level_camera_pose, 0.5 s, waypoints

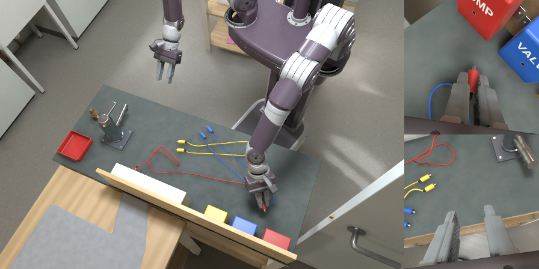R -243 977 740, -29 76 -58, -89 1 45, 34. L 112 1091 266, 12 85 -52, -97 -1 -24, 13. Base. Camera 1163, -8 89 44, 100 9 0
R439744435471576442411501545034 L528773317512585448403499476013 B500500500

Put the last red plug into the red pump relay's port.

L544774306481581445405499531000
